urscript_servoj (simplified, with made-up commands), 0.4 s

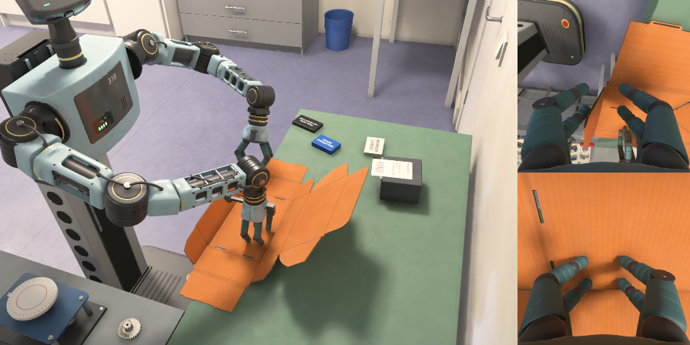R joints 70 9 -87 62 73 -81 -36, 528 -27 817, 0 0 -100, 1 100 0, 40, tips 19 -28 131, 19 28 131, -19 28 131, -19 -25 131. L joints 24 60 -39 107 84 -75 -144, 416 216 837, -1 -45 -89, 99 9 -6, 40, tips 19 28 131, 19 -28 131, -19 -28 131, -19 28 131. Torso joints 699. Base. Camera 896 -790 1770, -31 69 -65, 93 36 -7
right: servoj([1.2260, 0.1589, -1.5205, 1.0748, 1.2745, -1.4072, -0.6273])
right: rq_move(164)
right: set_thumb([0.019, -0.028, 0.131])
right: set_index([0.019, 0.028, 0.131])
right: set_middle([-0.019, 0.028, 0.131])
right: set_ring([-0.019, -0.025, 0.131])
left: servoj([0.4217, 1.0395, -0.6749, 1.8735, 1.4635, -1.3029, -2.5053])
left: rq_move(165)
left: set_thumb([0.019, 0.028, 0.131])
left: set_index([0.019, -0.028, 0.131])
left: set_middle([-0.019, -0.028, 0.131])
left: set_ring([-0.019, 0.028, 0.131])
set_torso([0.699])
set_base([0.000, 0.000, 0.0000])

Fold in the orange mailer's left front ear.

right: servoj([1.2138, 0.1580, -1.5272, 1.0677, 1.2673, -1.3903, -0.6324])
right: rq_move(156)
right: set_thumb([0.019, -0.031, 0.132])
right: set_index([0.019, 0.030, 0.132])
right: set_middle([-0.019, 0.030, 0.131])
right: set_ring([-0.019, -0.029, 0.131])
left: servoj([0.6423, 0.7769, -0.7578, 1.6794, 1.3625, -1.4261, -2.4421])
left: set_thumb([0.019, 0.027, 0.131])
left: set_index([0.019, -0.027, 0.131])
left: set_middle([-0.019, -0.027, 0.131])
set_base([0.000, 0.000, 0.0001])
